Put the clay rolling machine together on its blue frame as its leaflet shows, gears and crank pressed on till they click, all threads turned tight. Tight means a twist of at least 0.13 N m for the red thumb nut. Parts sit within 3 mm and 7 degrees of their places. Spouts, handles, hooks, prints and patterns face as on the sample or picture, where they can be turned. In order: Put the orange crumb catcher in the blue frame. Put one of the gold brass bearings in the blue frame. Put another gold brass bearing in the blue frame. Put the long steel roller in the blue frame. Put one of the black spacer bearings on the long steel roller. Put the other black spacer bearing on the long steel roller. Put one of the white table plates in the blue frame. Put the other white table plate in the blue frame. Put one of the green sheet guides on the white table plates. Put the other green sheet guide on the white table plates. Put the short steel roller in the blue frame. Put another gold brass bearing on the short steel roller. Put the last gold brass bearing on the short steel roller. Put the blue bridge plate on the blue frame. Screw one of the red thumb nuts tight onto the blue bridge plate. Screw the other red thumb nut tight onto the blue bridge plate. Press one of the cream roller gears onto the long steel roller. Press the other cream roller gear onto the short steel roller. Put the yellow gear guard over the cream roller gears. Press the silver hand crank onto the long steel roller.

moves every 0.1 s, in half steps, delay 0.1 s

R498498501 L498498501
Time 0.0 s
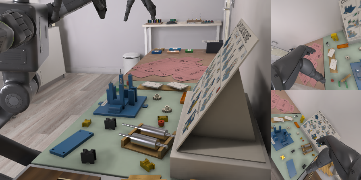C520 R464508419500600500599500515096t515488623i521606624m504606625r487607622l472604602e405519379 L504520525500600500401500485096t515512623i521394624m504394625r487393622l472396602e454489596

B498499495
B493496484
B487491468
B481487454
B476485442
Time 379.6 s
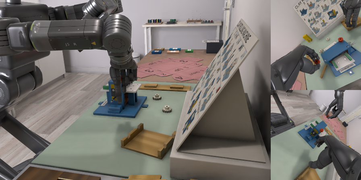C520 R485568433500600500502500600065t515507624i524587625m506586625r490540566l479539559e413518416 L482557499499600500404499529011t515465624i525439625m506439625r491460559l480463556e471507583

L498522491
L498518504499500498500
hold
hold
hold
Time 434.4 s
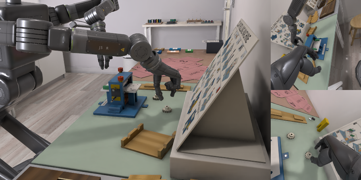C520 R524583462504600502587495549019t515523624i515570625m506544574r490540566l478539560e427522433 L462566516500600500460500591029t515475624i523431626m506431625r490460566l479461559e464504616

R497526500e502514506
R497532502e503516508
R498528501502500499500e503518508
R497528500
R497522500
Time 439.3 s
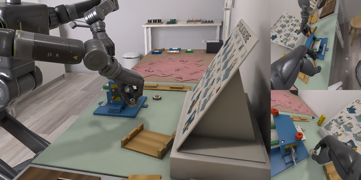C520 R489579447501597524593490536004t515533624i516561625m506544566r490540559l480538555e394517404 L462566516500600500460500591029t515475624i523431626m506431625r490460566l479461559e464505616

R433486474527514509500
R448488480529516508500
R459490484532516508500
R470494488532516508500
R477496493532516508500
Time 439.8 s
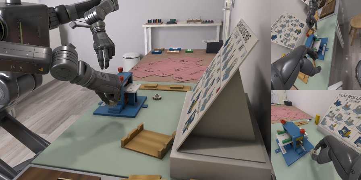C520 R475576443500587550597489519004t515533624i516561625m506544566r490540559l480538555e378521398 L462566516500600500460500591029t515475624i523431626m506431625r490460566l479461559e464505616

R482496496532516508500
R486498498533516507500
R490500500533516507500
R494500502533516510500
R497500502532516508500
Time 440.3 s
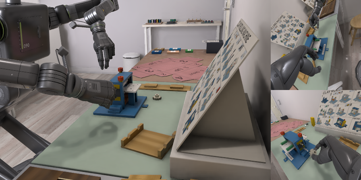C520 R472576443503567574600493501004t515533624i516561625m506544566r490540559l480538555e372526397 L462566516500600500460500591029t515475624i523431626m506431625r490460566l479461559e464505616

R498502504532516508500e484536502
R497502505532516508500
R498504507532518508500e485538504
R501502507533518507500e484542505
R499504508533516507500e485542507
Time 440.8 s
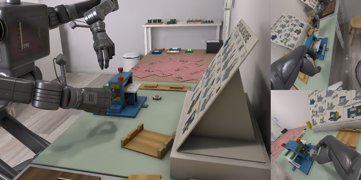C520 R472576444513542590599504485004t515533624i516561625m506544566r490540559l480538555e367536398 L462566516500600500460500591029t515475624i523431626m506431625r490460566l479461559e464505616

R498504507532516508500e483538508
R499506508532516508500
R499508508533518507500e481544512
R499512508532518508500e481550515
R499518508532516508500e482550516
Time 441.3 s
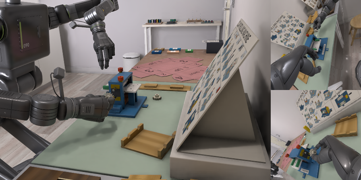C520 R473578446525515596594518472004t515533624i516561625m506544566r490540559l480538555e362547401 L462566516500600500460500591029t515475624i523431626m506431625r490460566l479461559e464505616

R499520508531514507500e486548518
R498526507519510505500e489544519
R498526504508506501500e494536518
R500518503e499522511
R500504503500500500500e501506504
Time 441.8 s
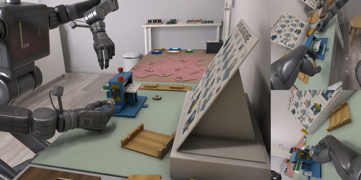C520 R473584447533501594591526468004t515533624i516561625m506544566r490540559l480538555e360557405 L462566516500600500460500591029t515475624i523431626m506431625r490460566l479461559e464504616

hold
R498496501
hold
R499498506508498507500
R501498507514496512500e505508503
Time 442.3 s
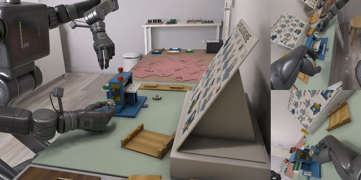C520 R473584447532499595591528470004t515533624i516561625m506544566r490540559l480538555e360557405 L462566516500600500460500591029t515475624i523431626m506431625r490460566l479461559e464504615

R501498512512496509500
R501498512507498505500
R501500514i501492498l500499501e502512506
R501500517e499516508
R503500523e502516509
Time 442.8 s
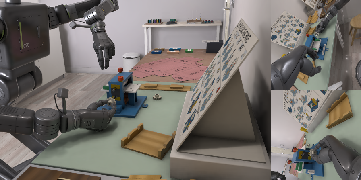C520 R474583450530496595590535473004t515534624i516562625m506544566r490540559l479537556e361560406 L462566516500600500460500591029t515475624i523431626m506431625r490460566l479461559e464505615

R504500525t502515495l500499501e503514508
R505500526i502489497e505514509
R505498526502500499500i501493498e505516509
R505498526e506516511
R506500523l501501499e505514509
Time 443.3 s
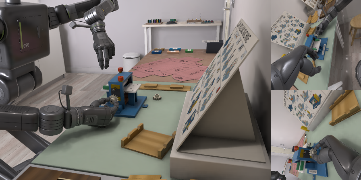C520 R475583456530496595590534473004t514534624i516563626m506544566r490540559l479536556e362563408 L462566516500600500460500591029t515475624i523431626m506431625r490460566l479461559e464505615

R506500523l501502499e505514509
R505500522e505514509
R504500515i500495499
hold
Rl501500500
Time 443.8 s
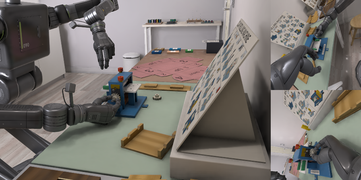C520 R476583459531496595590534473004t515534624i515563626m506544566r490540559l479538555e363564409 L462566516500600500460500591029t515475624i523431626m506431625r490460566l479461559e464505615

hold
R501500504
R502500509
R503500513
R504500518e503514510
R505500522e504518512
R507500525l500499501
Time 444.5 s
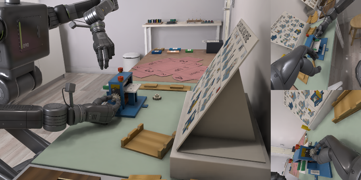C520 R476583459531496595590534472004t514534624i515563625m506544566r490540559l480537555e363566410 L461566515500600500460500592029t515475624i523431626m506431625r490460566l479461559e464505615

R507500528
Ri500498500l500498501
Rt502512497
R503498520
R500498513l500501499
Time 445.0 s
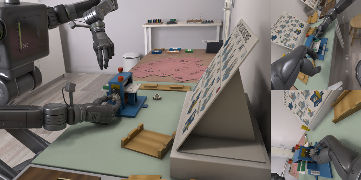C520 R477584459532496595589534471005t514533624i515562625m506544566r490540559l479535556e363565410 L461566515500600500460500591029t515475624i523431626m506431625r490460566l479461559e464505616

R499498508
R498498504
R497500500
R498500497l501501500
Rt501509497l501501501
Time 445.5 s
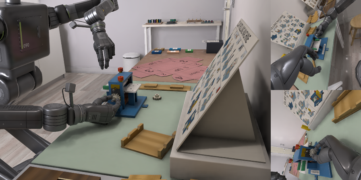C520 R476583459531495595590534473002t515537624i515563626m506544566r490540558l479536555e363566411 L462566516500600500459500591029t515475624i523431626m506431625r490460566l479461559e464505616

R500500497i501495499
Rl502500501
Ri501496499
Rt500506498i500497499
Rt500502500i500499500l499500500
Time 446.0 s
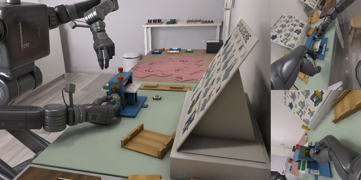C520 R476583459530495595590534473002t515537624i515563626m506544566r490540559l480537556e363566411 L462566516500600500460500591029t515475624i523431626m506431625r490460566l479461559e464505615

R499500498t500499500i500501500
Rt500499500i500501500
Rt500498500i500502500
Rt500498500i499503500
Rt500493500i499505500m500500501r500500501
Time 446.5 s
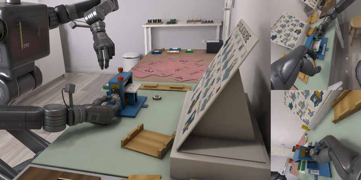C520 R476583459531495595590534473006t515534624i515566626m506544566r490540559l479537556e363566410 L462566516500600500460500591029t515475624i523431626m506431625r490460566l479461559e464505615

Ri500502500m500501503r500500502l501501501
Rt500494500m500500504r500501504l501501502
Ri500499499m500501504r500501504l501502502
Rm500501503r500500504l500502502
Rm500500502l500502503
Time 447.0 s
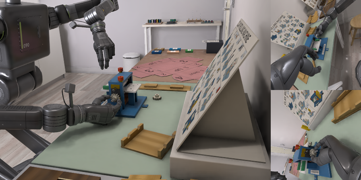C520 R476583458531495595590534473014t515527624i515568625m506545570r491541563l479539558e363566410 L462566516500600500460500591029t515475624i523431626m506431625r490460566l479461559e464505615

Rm500500502r499500502
Ri500499500r499500502l500501502
Rm500500502
R498500501500500500500
R500498503494502505500
R500498503489502506500m500499501
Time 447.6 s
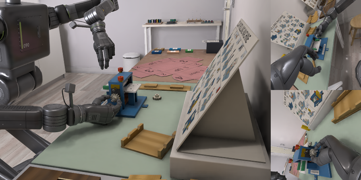C520 R476584459531498595589535472014t515527624i515567625m507544573r490540566l479540561e363564409 L462566516500600500460500591029t515475624i523431626m506431625r490460566l479461559e464505615

R501496502492502503500
Rl500499499
hold
hold
Rt500504500i500496500
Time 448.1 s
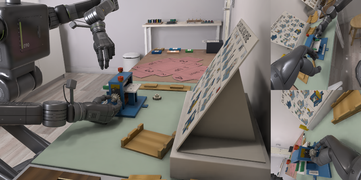C520 R477584459532501595588536470013t515527624i515567625m507543574r490540566l478539560e363562408 L462566516500600500460500591029t515475624i523431626m506431625r490460566l479461559e464505615

hold
Rt500504500i500496500
Rt500504500i500496500
Rt500504500i500496500
Rt500504500i500495500
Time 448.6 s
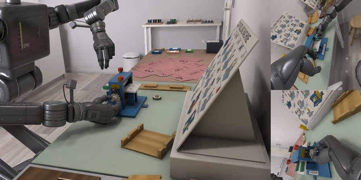C520 R477584459532501595588536470006t515532624i515562625m507543574r490540566l478539560e363562408 L462566516500600500460500591029t515475624i523431626m506431625r490460566l479461559e464505615

Rt500501500i500499500
Rt501506498i501494498m500500499r500500499l500500499
Rt502512496i502488496m500500497r500500497l501500497
Rt502516494i503485494
Rt502516495m500500497r500500497
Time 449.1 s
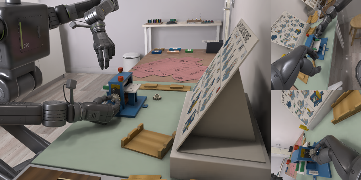C520 R477584459532501595588536470005t515532624i516560625m507543572r490540564l479539558e363562408 L462566516500600500460500591029t515475624i523431626m506431625r490460566l479461559e464505615

Rt502517495i502485495m500500497r500500497l501500497
Ri502486495m500500497
Rm500500497r500500497
Rt502518494m500500497r500501497l500500498
R498496504
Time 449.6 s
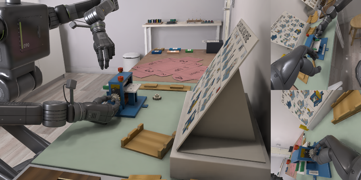C520 R477584459532501595588536470005t514531625i516559625m507544567r490540560l479539555e363562408 L462566516500600500460500591029t515475624i523431626m506431625r490460566l479461559e464505615

R499496508m500500497r500501497l500500498
R501498512
R501498514t503518494m500501497r500501498l500501498
R502498519
R505496522
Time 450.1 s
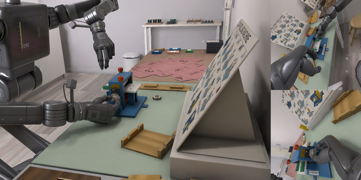C520 R477584459532502595588536469005t514531625i517559625m507544563r490541557l478540552e364562408 L462566515500600500460500592029t515475624i523431626m506431625r490460566l479461559e464505615

R504496525t504518494r500501499l500501499
R503496530
R503496533t503518494r500502499l500501499
hold
hold
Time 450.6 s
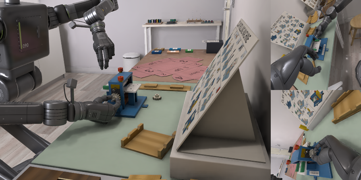C520 R477584460533502594588536469005t513531624i517558625m507545563r490543555l478542551e364562408 L462566515500600500460500592029t515475624i523431626m506431625r490460566l479461559e464505616

hold
R502498522
R498498514
R496496508
R495498504
R497498500
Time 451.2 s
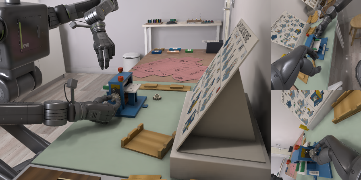C520 R477584460532502595588536470005t513531624i517558625m507545563r490543555l478542551e364562408 L462566516500600500459500591029t515475624i523431626m506431625r490460566l479461559e464505616

R496498495
hold
hold
hold
Rt501509498i500493498
Rt500499500i500499500
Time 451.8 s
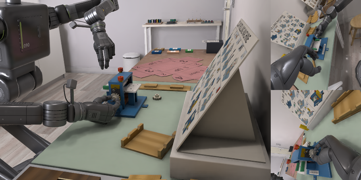C520 R477584459532501595588536470005t514531624i516559625m507545563r490543555l478542551e363562408 L462566516500600500459500591029t515475624i523431626m506431625r490460566l479461559e464505616

Ri500501500
Rt500498500i500501500
Rt500497500i500502500 L498498501
Rt500496500i500502500
Rt501496500i500505500m500500503r500498504l501499503
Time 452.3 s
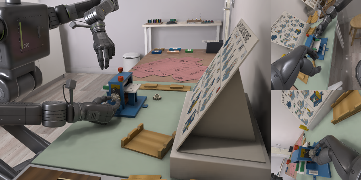C520 R476584458532501595588536470010t513528624i516562625m507545563r490543555l478542551e363562408 L462566516500600500460500591029t515475624i523431626m506431625r490460566l479461559e464505615

Ri499504500m500499504l500499503
R498496501t501499500i499503500m499500507r500498507l501498506
Rt501500500i499502500m499500506r500500504l500499503
Rm500500502r500500504
Rm500500502l500500502
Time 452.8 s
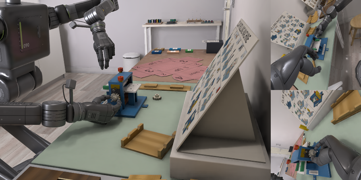C520 R476584458532501595588536470014t515526624i515568626m506544570r490541563l478540556e363562408 L462566516500600500460500591029t515475624i523431626m506431625r490460566l479461559e464505615

Rm500500502r500500502
Rr500500502
Rm500500502l500500502
R495498494t500497500i500503500m500500502r500499501 L498492504500498500500
R492494481m500500502 L499480506
R492478473r500499501l501500501 L500466516500494500500
R491450476m500500501 L502458529500488500500
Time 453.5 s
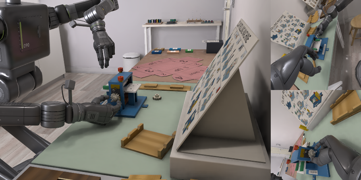C520 R476583455532501595588536470018t515524624i515570626m506544574r490540566l478539559e362561407 L462563516500600500458500591029t515475624i523431626m506431625r490460566l479461559e463503617

R497424490496500501500 L504450540500484500500
R507410505490500503500e513422464 L504446548500482500500
R518416519481498505500e529420469 L504444553500480500500
R528436529472498507500e541434481 L506440556500478500500
R533456535467498506500 L506438559500476500500
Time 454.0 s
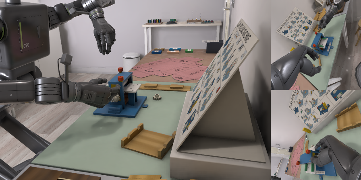C520 R478564455531512594588535467019t515523624i515571626m506544574r490540566l479539560e366543400 L463549528500600500444500583029t515475624i523431626m506431625r490460566l479461559e455497629

R534468537463498508500 L505436562500474500500
R536480536462498510500 L505440558500476500500
R536486536463498508500 L504448550501480502500
R538490536461498508500 L504458540501484502500
R538494536461500508500 L501468527502490499500
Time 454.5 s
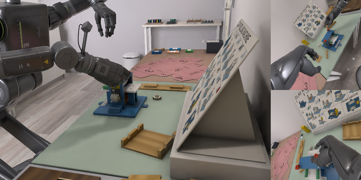C520 R487559465526546585586528458019t515523624i515571626m506544574r490540566l479539560e384535402 L465534543500600500427500569029t515475624i523431626m506431625r490460566l479461559e446495640

R537496537462500507500 L501482517502494499500e486490508
R534498537463498508500 L499492508
R534502537462498510500
R535502538461498508500e580470544
R537504540462498507500e577468549 L497498500
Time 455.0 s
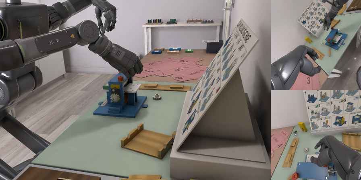C520 R497561474521575563585518450019t515523624i515571626m506544574r490540566l479539560e405530411 L465531546500600500425500566029t515475624i523431626m506431625r490460566l479461559e444493641

R537504540463498508500
R534508540463498508500
R534510540463498508500
R535512538463500508500
R535516538461500508500
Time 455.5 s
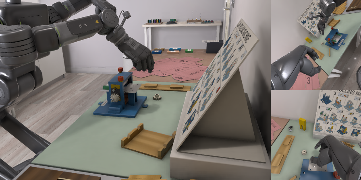C520 R507564484513593534585507448019t515523624i515571626m506544574r490540566l479539560e424523428 L465531546500600500425500566029t515475624i523431626m506431625r490460566l479461559e444493641

R535524538462498507500
R535530538463498508500
R528544532468498508500e541498582
R520558525475498504500e528512565
R511558511486500501500e515524542
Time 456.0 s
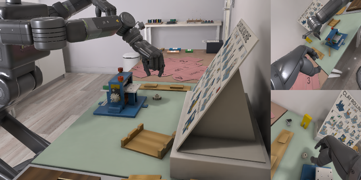C520 R516574492505600501586496449019t515523624i515571626m506544574r490540566l479539560e436523450 L465531547500600500425500566029t515475624i523431626m506431625r490460566l479461559e444493641

R502546503
R499528498
hold
R497500500
hold
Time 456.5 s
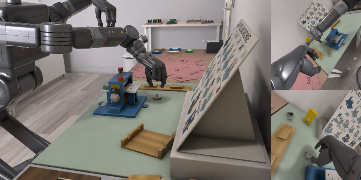C520 R518583493505600497586494449019t515523624i515571626m506544574r490540566l479539560e437526452 L465531546500600500425500566029t515475624i523431626m506431625r490460566l479461559e444493641

hold
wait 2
R498498497 L498498497
hold
R498498497 L498496497
hold
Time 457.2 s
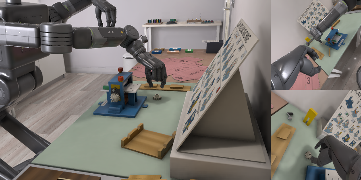C520 R518583493505600497586494449019t515523624i515571626m506544574r490540566l479539560e437526452 L465531546500600500425500566029t515475624i523431626m506431625r490460566l479461559e444493641

hold
R497510500
R497524500
R497532500
R497530500
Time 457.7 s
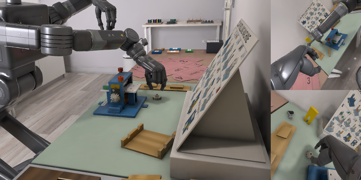C520 R518588493505600497586495449019t515523624i515571626m506544574r490540566l479539560e436529453 L465531546500600500425500566029t515475624i523431626m506431625r490460566l479461559e444493641

R497528500
R497522500
R497512500
hold
hold
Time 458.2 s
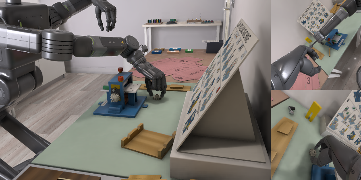C520 R517593493505600497586495449019t515523624i515571626m506544574r490540566l479539560e436532453 L465531546500600500425500566029t515475624i523431626m506431625r490460566l479461559e444493641

Rt500503500i500497500
Rt500505500i500494500
hold
Rt500504500i500494500
Rt500504500i500494500
Rt500504500i500494500
Rt500504500i501494500
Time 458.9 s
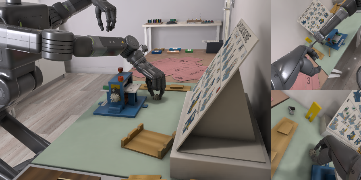C520 R517593493505600497586494449008t515530624i515562626m506544574r490540566l479539560e436532453 L465531546500600500425500566029t515475624i523431626m506431625r490460566l479461559e444493641

Rt500502500
Rt501505499i501494498m500500499r500500499l500500499
Rt501512496i501489495m500500497r500500497l500500497
Rt502517494i502485494
Rm500500497r500500497
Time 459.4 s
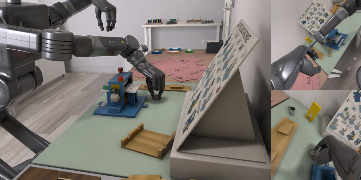C520 R517593493505600497586494449005t515531625i516558625m506544572r491540564l479539558e436532453 L465531546500600500425500566029t515475624i523431626m506431625r490460566l479461559e444493641

Rt502516495m500500497r500500497l501501498
Ri503485495m500500497l501501498
Rm500500497r500500497l501501498
Rm500500497l501498499
hold
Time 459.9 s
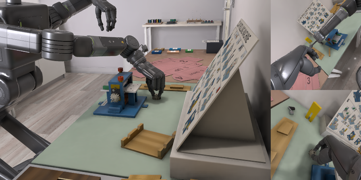C520 R517593493505600497586494449003t515533624i517558625m506544568r491540560l479540555e436532453 L465531546500600500425500566029t515475624i523431626m506431625r490460566l479461559e444493641

Rm500500499
Rl501499501
Rl501499501
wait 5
R499492498
R499482498
R498468497e502478496
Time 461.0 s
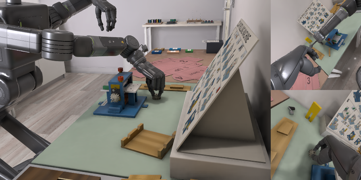C520 R518592493505600497586494449003t515533624i517558625m506544567r491540560l480538555e436531453 L465531546500600500425500566029t515475624i523431626m506431625r490460566l479461559e444493641

R495456497503500500500
R491436492506498498500
R483422485513498494500
R475426474523498490500
R466440466530496487500e455486411
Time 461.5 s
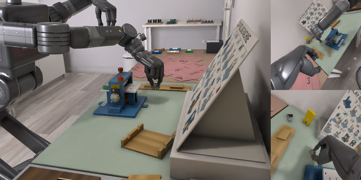C520 R515577491508600504586495449003t515533624i517558625m506544567r491540560l480538555e433524442 L465531546500600500425500566029t515475624i523431626m506431625r490460566l479461559e444493641

R462452461533494487500
R459458461534494486500
R459466461534494486500
R460470462536496484500
R462474461537496486500
